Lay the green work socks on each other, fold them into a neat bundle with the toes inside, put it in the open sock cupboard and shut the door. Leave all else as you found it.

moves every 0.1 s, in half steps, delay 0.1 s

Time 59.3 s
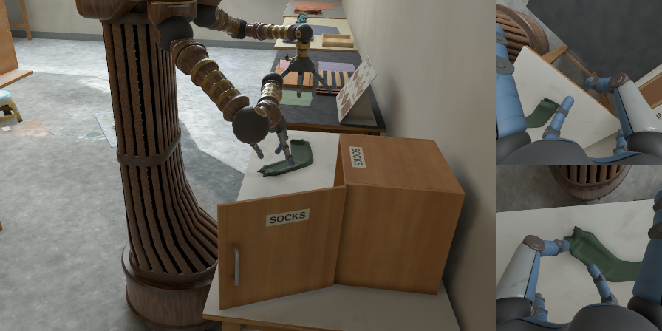C527 R525690646500600500584500554057t500462679i646500657m500538678r357500660e504619544 L568668776500600499518501598040t500530679i646500658m500471679r355500658e489607844

hold
L497498497
hold
hold
R497510497501500499500
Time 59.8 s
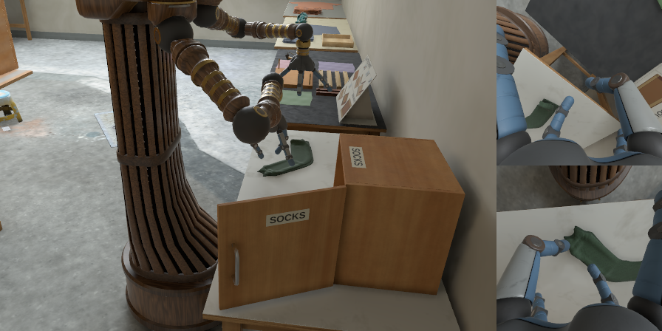C527 R525690646500600500584500554057t500462679i646500657m500538678r357500660e504619544 L568668777500600500518500598040t500530679i646500658m500471679r355500658e489606844

R497522497504500496500
R499538499504502493500
R499548499505502491500
R497550497504502493500e477518493
R497546497504500496500e483514495
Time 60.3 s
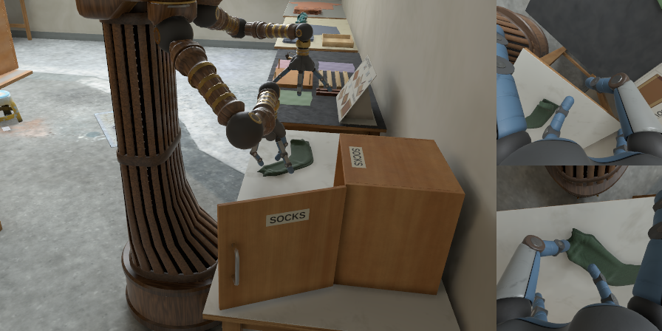C527 R526700646505600503585494553057t500462679i646500657m500538678r357500660e498624543 L568668777500600500518500598040t500530679i646500658m500471679r355500658e489606844

R497538500503500497500e487514499
R499530499e492510500
R497520497
R499512499
R499508499
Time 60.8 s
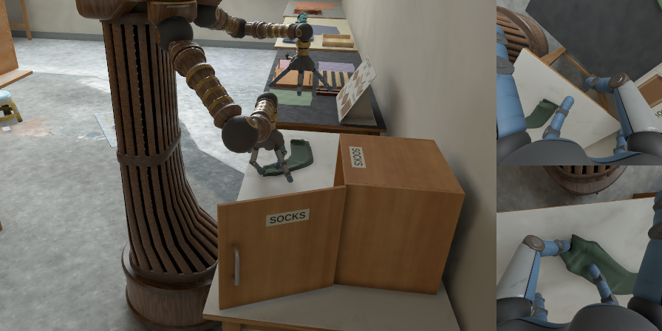C527 R525707646506600504585493553056t500463678i646500657m500538679r357500660e496626543 L568668777500600500518500598040t500530679i646500658m500471679r355500658e489606844

hold
hold
R501506501t500500501m500498500r497500497
R503506503t500503501m500496500
R503506503
